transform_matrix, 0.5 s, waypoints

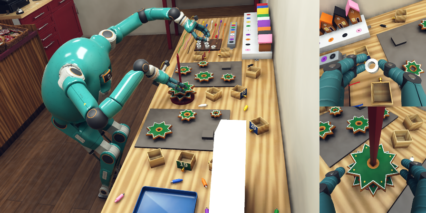R 583 -120 91, 50 50 -70, 74 -67 5, 109, tips 0 -64 145, 12 62 146, -12 62 147. L 680 339 142, 77 -7 -64, -27 -94 -22, 21, tips 0 19 145, 12 -19 145, -12 -20 147. Base. Camera 920 -1399 866, -27 79 -56, 96 23 -14
right matrix: 0.441 0.744 0.502 0.583 0.549 -0.666 0.505 -0.120 0.710 0.053 -0.702 0.091; gripper: 0.109; thumb: 0.000 -0.064 0.145; index: 0.012 0.062 0.146; middle: -0.012 0.062 0.147
left matrix: 0.580 -0.274 0.768 0.680 -0.344 -0.936 -0.074 0.339 0.739 -0.221 -0.637 0.142; gripper: 0.021; thumb: 0.000 0.019 0.145; index: 0.012 -0.019 0.145; middle: -0.012 -0.020 0.147
base: 0.000 0.000 0.000

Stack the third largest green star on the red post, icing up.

right matrix: 0.567 0.555 0.609 0.565 0.428 -0.830 0.359 -0.174 0.704 0.057 -0.708 0.114; index: 0.012 0.062 0.147; middle: -0.012 0.063 0.147
left matrix: 0.531 -0.403 0.745 0.658 -0.422 -0.889 -0.181 0.222 0.735 -0.219 -0.642 0.185; gripper: 0.006; thumb: 0.000 0.016 0.144; index: 0.012 -0.019 0.146; middle: -0.012 -0.016 0.146
